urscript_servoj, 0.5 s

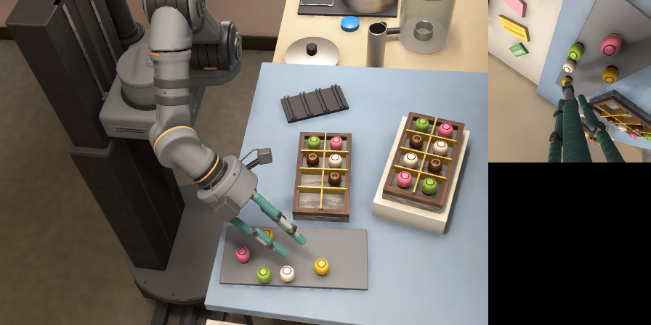R joints -11 97 26 117 52 53 -49, 428 -340 941, 66 -15 -74, -72 18 -67, 37. Torso joints 703. Base. Camera 571 -888 1947, -21 57 -80, 97 19 -12
servoj([-0.1881, 1.6989, 0.4490, 2.0452, 0.9019, 0.9205, -0.8524])
rq_move(181)
set_torso([0.703])
set_base([0.000, 0.000, 0.0000])

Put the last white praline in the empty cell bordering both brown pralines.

servoj([-0.1397, 1.6834, 0.5252, 1.9812, 0.9370, 0.8878, -0.8519])
set_base([0.000, 0.000, 0.0003])
